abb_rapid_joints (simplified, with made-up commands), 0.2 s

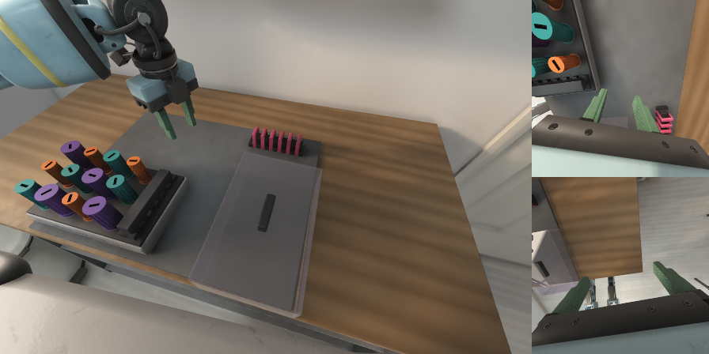R joints 14 133 41 112 133 -87 44, 411 -282 1083, 0 0 -100, 0 -100 0, 110. L joints 127 48 -87 95 -85 97 -67, 548 273 917, -1 0 -100, 91 -41 -1, 46. Torso joints 331. Base. Head 11 52. Camera 212 15 1224, 60 12 -79, 20 -98 0
T_ROB_R: MoveAbsJ [13.7,133.4,41.2,112.5,133.1,-87.2,44.2], v10, fine, tool0;
T_ROB_R: g_MoveTo 110.0;
T_ROB_L: MoveAbsJ [127.3,47.5,-86.8,94.5,-85.4,97.2,-67.0], v10, fine, tool0;
T_ROB_L: g_MoveTo 45.7;
Set_torso [331.1];
Set_base [0.0,0.0,0.0];
Set_head [11.5,52.1];

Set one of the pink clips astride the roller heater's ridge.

T_ROB_R: MoveAbsJ [13.6,133.3,41.2,112.6,133.1,-87.1,44.2], v10, fine, tool0;
T_ROB_L: MoveAbsJ [126.9,37.2,-87.7,84.2,-86.6,95.7,-60.2], v400, fine, tool0;
